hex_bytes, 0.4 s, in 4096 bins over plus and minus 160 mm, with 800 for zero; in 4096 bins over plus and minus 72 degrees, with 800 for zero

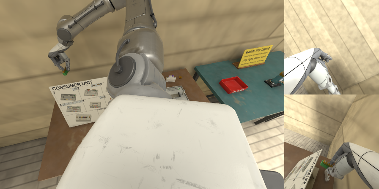R -435 435 487, 2 98 -19, -99 0 -10, 1, tips 17 38 134, 17 62 136, 7 49 68, -11 47 60. L -389 92 -568, -78 -7 63, 63 -7 77, 104, tips 9 10 133, 25 -112 135, 6 -113 135, -11 -113 131. Base. Head -83 55. Camera 763, 0 82 58, 100 0 0

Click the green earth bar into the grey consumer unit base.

C3B8218117BD8CB8E4FFC800800800800800800800800800800800800800800800800800800000800800800800800800800800800800800800800800800800800
